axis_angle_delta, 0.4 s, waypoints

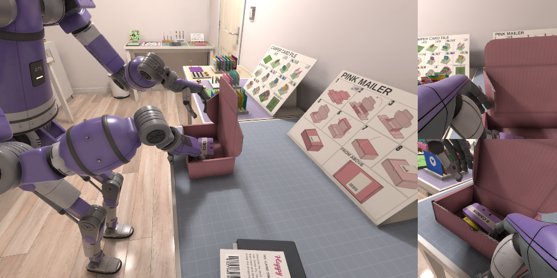R 475 -103 806, -22 26 -94, 91 41 -9, 54, tips 15 13 124, 21 81 125, 4 81 125, -13 82 121. L 528 42 907, 37 -38 -85, -85 -51 -15, 39, tips 15 -20 124, 21 -74 125, 4 -74 125, -12 -74 122. Base. Camera 551 -580 1214, 1 83 -56, 100 1 3

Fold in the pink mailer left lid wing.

right position: -0.2 -0.1 -1.2; rotation: -0.10 0.98 0.20 2.4; thumb: -0.1 0.0 0.0; index: 0.0 0.0 0.0; middle: 0.0 0.0 0.0; ring: -0.5 2.0 0.0
left position: 3.0 -1.5 -0.5; rotation: 0.29 -0.95 0.13 7.0; gripper: 3.8; thumb: 0.0 0.0 0.0; index: 0.1 0.3 0.0; middle: 0.0 -0.1 0.1; ring: 0.0 0.0 0.0
base: -0.1 0.0 0.0
